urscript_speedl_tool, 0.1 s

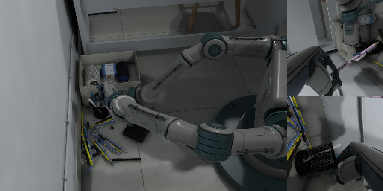R -176 1100 884, -57 66 49, -82 -47 -33, 0, tips 15 40 122, 17 56 121, 6 35 81, -9 30 73, -18 32 66. L -186 934 746, -79 57 22, -25 2 -97, 0, tips 18 -38 104, 20 -53 103, 7 -33 70, -8 -29 64, -17 -30 57. Camera 1190, 0 78 63, 100 0 0

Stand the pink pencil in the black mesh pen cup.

speedl(in_tool([0.000, 0.000, 0.000, 0.00, 0.00, 0.00]), a=5) # right
rq_move(255) # right
set_thumb([0.000, 0.000, 0.000]) # right
set_index([0.000, 0.000, 0.000]) # right
set_middle([0.000, 0.000, 0.000]) # right
set_ring([0.000, 0.000, 0.000]) # right
set_little([0.000, 0.000, 0.000]) # right
speedl(in_tool([-0.117, -0.073, 0.184, -0.10, -0.39, -0.16]), a=5) # left
rq_move(255) # left
set_thumb([0.000, 0.000, 0.000]) # left
set_index([0.000, 0.000, 0.000]) # left
set_middle([0.000, 0.000, 0.000]) # left
set_ring([0.000, 0.000, 0.000]) # left
set_little([0.000, 0.000, 0.000]) # left
